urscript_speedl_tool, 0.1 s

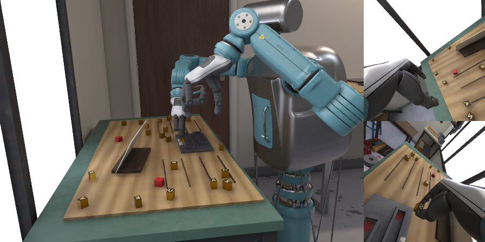R -14 320 1092, 0 100 3, -19 3 -98, 9, tips 15 29 124, 15 60 126, 7 45 62. L 40 159 740, -1 100 5, 97 -1 25, 42, tips 15 -4 125, 15 -79 126, 6 -43 75. Base. Camera 401, -1 24 97, 100 4 0

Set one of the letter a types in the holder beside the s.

speedl(in_tool([0.052, -0.158, 0.009, 0.06, -0.13, -1.42]), a=5) # right
rq_move(255) # right
set_thumb([0.000, 0.000, 0.000]) # right
set_index([0.000, 0.000, 0.000]) # right
set_middle([0.000, 0.000, 0.000]) # right
speedl(in_tool([0.038, -0.202, 0.123, 0.08, 0.17, -0.37]), a=5) # left
rq_move(169) # left
set_thumb([0.000, -0.016, 0.008]) # left
set_index([0.000, 0.030, 0.009]) # left
set_middle([0.000, 0.000, 0.000]) # left
set_base([0.000, 0.000, 0.00])
